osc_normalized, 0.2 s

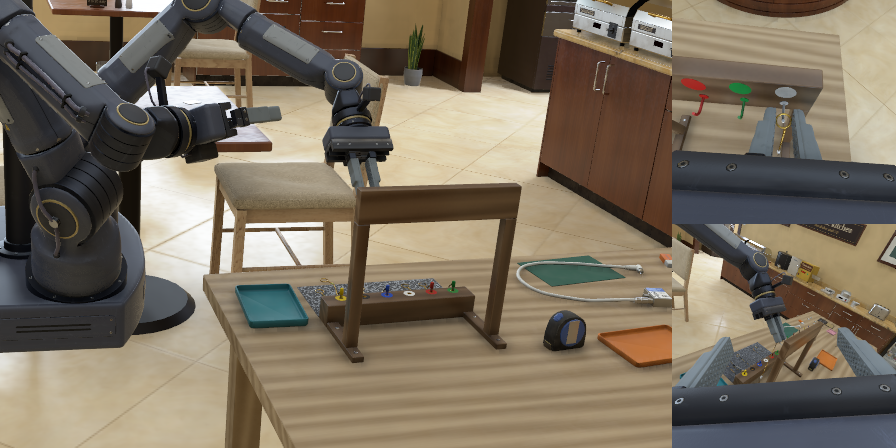R 293 -290 432, 80 60 -7, 56 -70 43, 110. L 540 -152 279, 6 -74 -67, -100 -8 1, 17. Camera 46 -1637 789, 27 90 -34, 96 -25 9

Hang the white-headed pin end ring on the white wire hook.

[0.000, 0.000, 0.000, 0.000, 0.000, 0.000, -1.00, -0.001, -0.023, -0.022, 0.002, -0.011, -0.001, 0.80]
